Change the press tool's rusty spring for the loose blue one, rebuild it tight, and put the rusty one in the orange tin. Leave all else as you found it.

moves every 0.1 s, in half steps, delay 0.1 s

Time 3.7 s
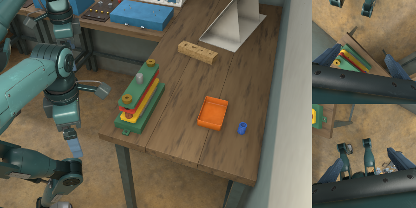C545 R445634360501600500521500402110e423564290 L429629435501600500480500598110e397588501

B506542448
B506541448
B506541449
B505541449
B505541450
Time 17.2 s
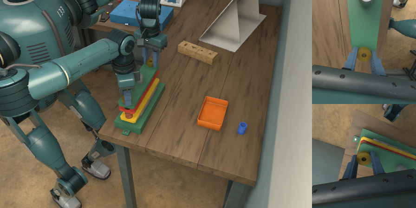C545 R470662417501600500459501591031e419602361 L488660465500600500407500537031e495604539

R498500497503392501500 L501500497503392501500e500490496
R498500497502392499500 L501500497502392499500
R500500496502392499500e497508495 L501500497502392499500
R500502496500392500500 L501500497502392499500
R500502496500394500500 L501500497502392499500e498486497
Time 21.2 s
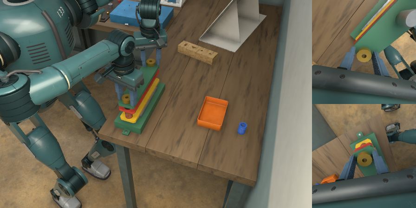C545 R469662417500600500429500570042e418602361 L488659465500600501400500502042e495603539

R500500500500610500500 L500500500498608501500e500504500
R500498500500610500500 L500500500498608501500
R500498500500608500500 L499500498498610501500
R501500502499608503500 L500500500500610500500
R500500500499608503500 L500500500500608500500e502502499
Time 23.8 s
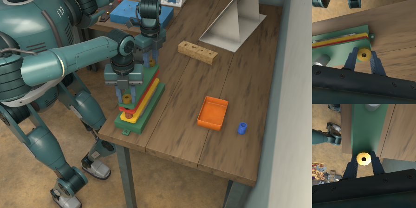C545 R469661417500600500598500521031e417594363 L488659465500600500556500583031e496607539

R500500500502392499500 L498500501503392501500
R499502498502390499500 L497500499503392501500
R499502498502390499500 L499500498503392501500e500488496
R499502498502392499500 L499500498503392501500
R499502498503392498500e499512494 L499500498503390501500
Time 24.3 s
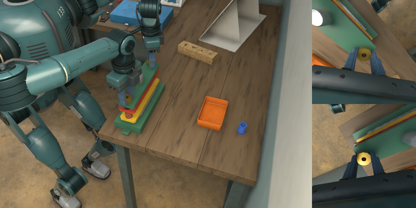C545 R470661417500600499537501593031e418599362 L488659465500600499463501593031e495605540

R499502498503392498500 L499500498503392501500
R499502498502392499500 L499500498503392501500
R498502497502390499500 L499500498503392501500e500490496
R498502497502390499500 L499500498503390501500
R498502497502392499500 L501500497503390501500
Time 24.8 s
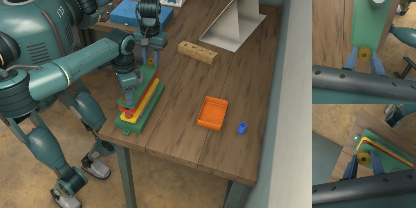C545 R470661417500600500443500582031e419602361 L488659465500600499402500521031e495603540

R498502497502392499500 L501500497503392501500
R500502496502392499500 L501500497503392501500e500488496
R500502496500392500500 L501500497503392501500
R499502494500392500500e498506497 L501500497503390501500
R500502496500390500500 L501500497502390499500
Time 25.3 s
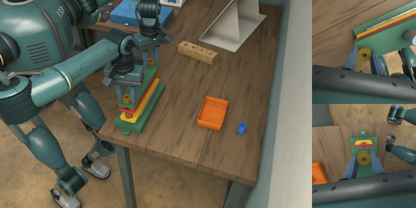C545 R469661417500600500400500499031e419606360 L488659465500600500428500431031e495602539

R500502496500390500500 L503500498502392499500e498490497
R500502496502392499500 L503500498502392499500
R501502495502392499500 L503500498502392499500
R501502495502392499500 L503500498503390498500e500488496
R501502495501392497500 L502500499504390500500
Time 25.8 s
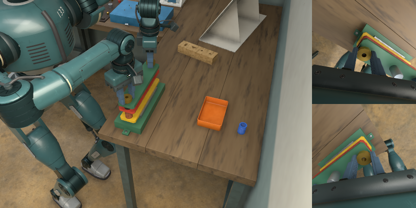C545 R469661417500600500445500416031e419609360 L488659465500600499518499402031e494600539

R501502495501392497500e498504497 L503500501504392500500
R501502495502392499500 L503500501503392501500
R502502496502398499500 L503500501503398501500
R501502497502434499500 L503500501503434501500
L503500501503474501500
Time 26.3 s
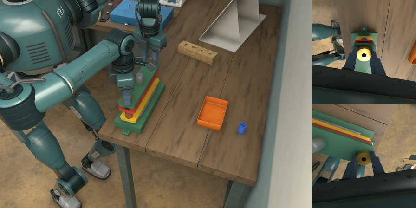C545 R469661417500600500534500406031e420610360 L488659464500600499590499456031e494599539

R501502497
hold
R501502497502500499511 L501500502503500501511
hold
hold
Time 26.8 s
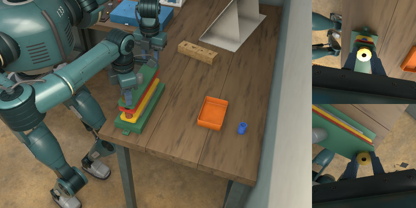C545 R469661417500600500539500408036e419610360 L488659465500600500592500461041e494598539

hold
R500500500500508500500 L500500500500508500500
R500500500500544500500 L500502500500544500500e499498498
R500500500498584501500 L500502500500584500500
R500500500498604501500 L500500500498604501500
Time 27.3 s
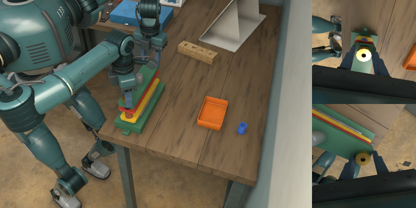C545 R469661417501600500519500402042e419610360 L488659465500600500582500442042e494598539

R501500502500608500500 L500498500499608503500
R500500500500608500500e497486499 L500500500500608500500e502502499
R500500500501608502500 L499500498500610500500
R500500500501610502500 L500500500498610501500
R500500500500610500500 L500500500498608501500
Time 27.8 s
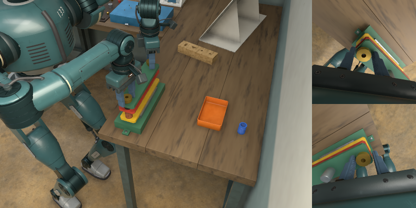C545 R469661417500600500429500429042e419607360 L488659465500600501497501400042e495601539

R500498500498608501500 L501500502498608501500e500504500
R500500500498608501500 L500500500498608501500
R500500500500608500500 L502500499498608501500
R500500500500608500500 L500500500498608501500
R500500500501608502500 L500500500500608500500e502504499
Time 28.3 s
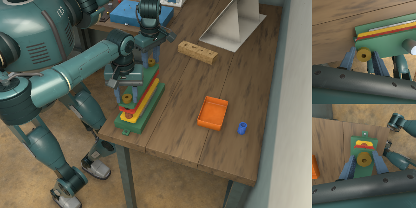C545 R469661417501600500402500519042e419605360 L488659465500600500416500446042e495603539

R500500500501608502500 L500500500500608500500
R500500500498608501500 L500500500498610501500
R500500500498610501500 L500500500498610501500e500504500
R501500502500610500500 L500500500498608501500
R500500500500608500500e498480504 L499500498498608501500
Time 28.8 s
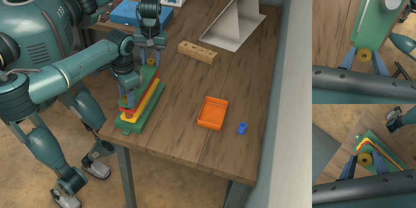C545 R469661417500600500462500592042e418602361 L488659465500600500409500540042e495604539

R500500500499608503500 L500502500498608501500
R501498502499608503500 L500500500498608501500
R500500500500608500500 L500500500500608500500e502504499
R500500500500608500500 L500500500500608500500
R500500500500608500500 L500500500500610500500
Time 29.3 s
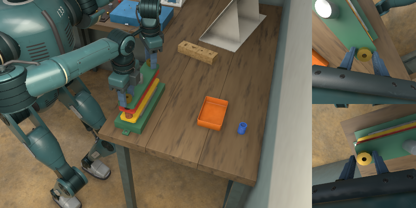C545 R469661417500600500555499583042e418597362 L488659465500600500482500598042e496606539

R500500500499608503500 L500500500498610501500e500504500
R500500500499608503500 L500500500498608501500
R500498500498610501500 L500500500498608501500
R500498500500610500500 L500500500500608500500
R500498500500602500500 L500500500500600500500e501500497
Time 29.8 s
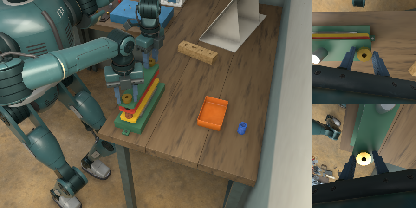C545 R469661417500600500600500500042e417592363 L488659465500600500572500569042e496608539

R500500500501564502500 L500498500500566500500
R500500500500524500500
R500500500500504500500 L500500500
R500500500500500500480 L500502500500500500480
hold
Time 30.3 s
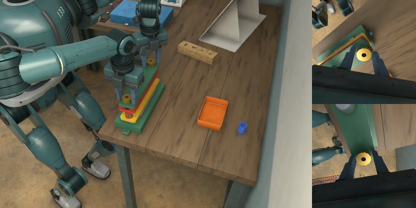C545 R469661417500600500592500462041e417590364 L488659465500600500593500537042e496607539

hold
hold
hold
hold
R502500499500456500500 L500500500500456500500
R502500499500412500500 L500500500500412500500
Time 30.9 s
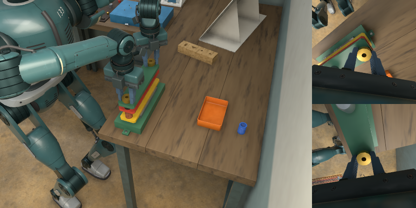C545 R469661417500600500593500465031e417591364 L488659465500600500592500539031e496607539

R502500499499392498500 L500500500502392499500e500494500
R502500499501392497500 L500500500502392499500
R500500500501392497500e501514495 L500500500502392499500
R500502500501392497500 L500500500502392499500
R500502500501392497500 L499500498502392499500e499488498
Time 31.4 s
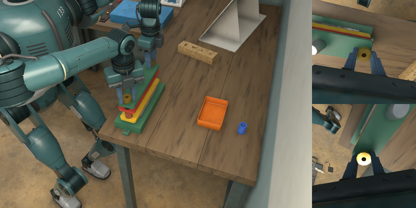C545 R469661417500600500583500556031e418596362 L488659465500600500521500598031e496607539

R499502498502390499500 L499500498503390501500
R499502498502390499500 L499500498503390501500
R499502498503392498500 L499500498503392501500
R499502498503392498500e498512492 L499500498503392501500e500490496
R499502498503392498500 L499500498503392501500
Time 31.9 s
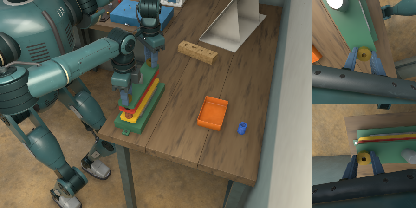C545 R470661417500600500499500600031e418600361 L488659465500600499430500572031e495605540

R498502497502390499500 L499500498503392501500
R498502497502390499500 L499500498503390501500e499490498
R498502497502392499500 L501500497503390501500
R498502497502392499500 L501500497503392501500
R500502496502392499500 L501500497503392501500
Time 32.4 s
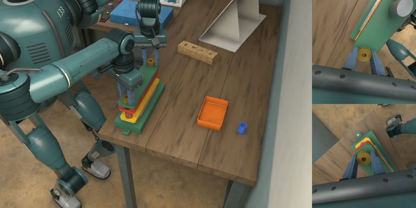C545 R470661417501600500416500555031e419604361 L488659465500600500402500482031e495603539

R500502496502392499500e498508497 L501500497503392501500e500490496
R500502496500390500500 L501500497503390501500
R500502496500390500500 L501500497502390499500
R500502496500392500500 L502500499502392499500e499492498
R500502496502392499500 L502500499502392499500
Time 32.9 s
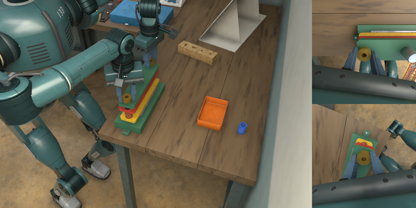C545 R469661417500600500408500461031e419607360 L488659465500600500461500408031e494601539

R501502495502392499500 L502500499502392499500
R501502495502392499500 L502500499503390501500e498488497
R501502495501392497500 L502500499504390500500
R501502495501392497500e498506497 L503500501504392500500
R501502495501390497500 L503500501503392501500
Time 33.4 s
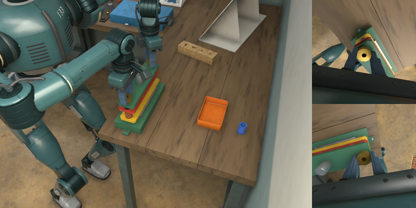C545 R469661417500600500481500402031e420609360 L488659465500600499554499416031e494599539

R501502497502398499500 L503500501503398501500
R501502497502436499500 L503500501503434501500
R501502497502476499500 L503500501503474501500
hold
hold
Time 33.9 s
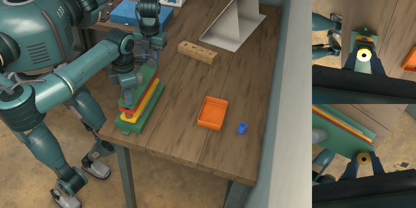C545 R469661417500600500539500408031e420610360 L488659464500600499592499460031e494598539

R501502497500500500511 L501500502503500501511
hold
hold
L500500500
R500500500502508499500 L500500500500508500500
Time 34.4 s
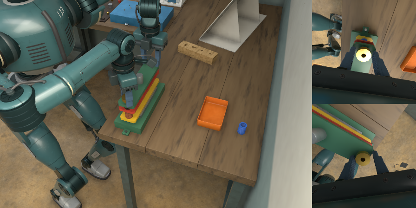C545 R469661417500600500539500408042e420610360 L488659465500600500592500461042e494598539

R500500500500544500500 L500500500500544500500e499498498
R500500500500584500500 L500500500500584500500
R500500500500604500500 L500500500498604501500
R500500500501608502500e498486501 L500500500499608503500e503506501
R500500500499608503500 L500500500500610500500
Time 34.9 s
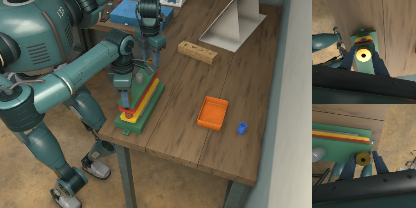C545 R469661417501600500481500402042e419609360 L488659465500600500554500416042e494599539

R500500500498608501500 L500500500500610500500
R500500500500608500500 L500502500498608501500
R500498500500608500500 L500500500498608501500e500504500
R500500500500610500500 L500500500498608501500
R500500500500610500500 L499498498498608501500
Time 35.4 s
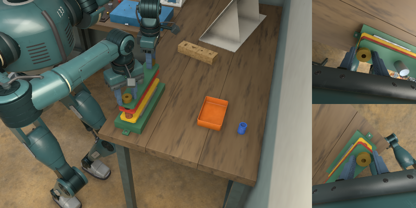C545 R469661417500600500408500461042e419606360 L488659465500600500460500408042e495601539

R500500500501608502500 L500500500498608501500
R500500500499608503500 L500500500500608500500e502502499
R500500500498608501500 L500502500500610500500
R501500502498608501500 L500500500498610501500
R500500500500608500500 L500500500498608501500
